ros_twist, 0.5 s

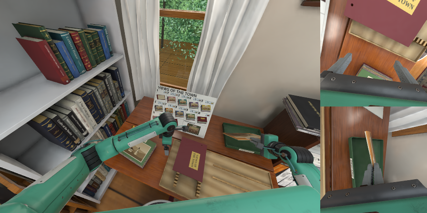R 425 -557 162, 71 -6 -70, 69 -8 72, 4. L 471 -73 117, -2 -6 -100, -97 22 1, 110. Base. Head -6 45. Camera 136 18 775, 70 -9 -71, -10 -99 2

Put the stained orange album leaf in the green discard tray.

right_twist: {linear: {x: 0.122, y: -0.092, z: -0.009}, angular: {x: 0.01, y: 0.06, z: -0.52}}
right_gripper: {position: 0.000}
left_twist: {linear: {x: 0.012, y: -0.104, z: 0.000}, angular: {x: -0.01, y: 0.00, z: -0.46}}
left_gripper: {position: 0.110}
cmd_vel: {linear: {x: 0.000, y: 0.000}, angular: {z: 0.000}}
head: {pan: 0.00, tilt: 0.00}
